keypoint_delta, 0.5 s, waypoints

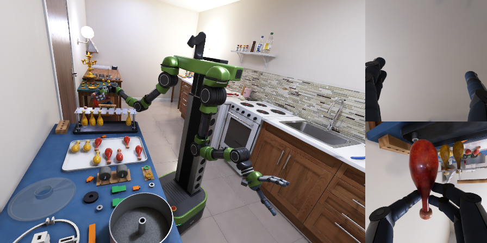R -671 464 1345, -3 24 -97, 100 -1 -4, 10, tips 0 -15 144, 12 16 146, -12 8 146. L 464 484 491, 47 -8 -88, 4 100 -7, 126, tips 0 75 145, 12 -74 147, -12 -74 147. Base. Camera 652, 6 39 92, 99 -15 0

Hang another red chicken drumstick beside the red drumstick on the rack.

R568590401455442506433443497t500521490i500482493m500484493 L500501499
